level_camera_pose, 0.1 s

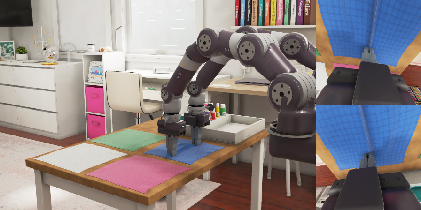R 148 451 1522, 0 100 0, -80 0 60, 5. L 45 451 1393, 0 100 1, 80 1 -60, 2. Base. Camera 465, 0 19 98, 100 2 0
R537613630500600500420500560005 L511613598500600501580501440002 B500500500

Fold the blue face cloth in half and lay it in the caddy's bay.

R537613630500600500420500560007 L512613598500600501580501440000
